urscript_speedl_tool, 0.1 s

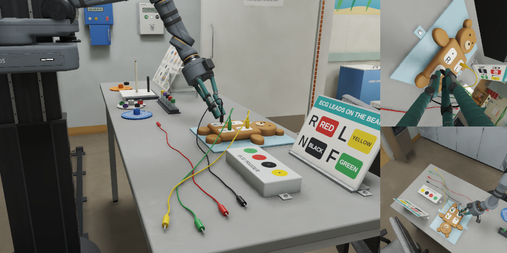R 100 306 1137, 44 80 -41, 89 -32 32, 15. Base. Camera 1232, 0 30 95, 100 0 0

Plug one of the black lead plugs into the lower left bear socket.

speedl(in_tool([0.000, 0.000, 0.000, 0.00, 0.00, 0.00]), a=5)
rq_move(255)
set_base([0.000, 0.000, 0.00])
